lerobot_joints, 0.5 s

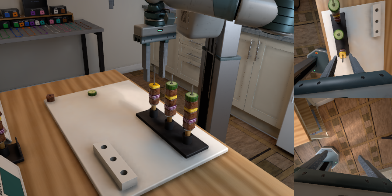R joints -19 128 24 123 -58 72 -130, 449 -368 294, 0 0 -100, -14 -99 0, 128. L joints 93 91 -84 122 -85 98 -38, 398 521 183, 0 0 -100, 94 35 0, 49. Torso joints 723. Base. Camera 591 1272 496, -20 -87 -46, -98 21 1
{"right_j1.pos": -18.7, "right_j2.pos": 128.3, "right_j3.pos": 24.3, "right_j4.pos": 122.7, "right_j5.pos": -58.2, "right_j6.pos": 72.1, "right_j7.pos": -130.1, "right_grip.pos": 100, "left_j1.pos": 93.1, "left_j2.pos": 90.9, "left_j3.pos": -83.7, "left_j4.pos": 122.5, "left_j5.pos": -85.1, "left_j6.pos": 97.9, "left_j7.pos": -37.6, "left_grip.pos": 38, "t1.pos": 723.0, "forward.pos": 0.0, "left.pos": 0.0, "turn_left.pos": 0.0}

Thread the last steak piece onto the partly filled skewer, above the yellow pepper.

{"right_j1.pos": -18.8, "right_j2.pos": 128.3, "right_j3.pos": 24.3, "right_j4.pos": 122.7, "right_j5.pos": -58.2, "right_j6.pos": 72.1, "right_j7.pos": -130.1, "right_grip.pos": 100, "left_j1.pos": 97.2, "left_j2.pos": 76.9, "left_j3.pos": -78.1, "left_j4.pos": 113.1, "left_j5.pos": -80.7, "left_j6.pos": 106.9, "left_j7.pos": -36.2, "left_grip.pos": 38, "t1.pos": 723.1, "forward.pos": 0.1, "left.pos": -0.1, "turn_left.pos": 0.0}
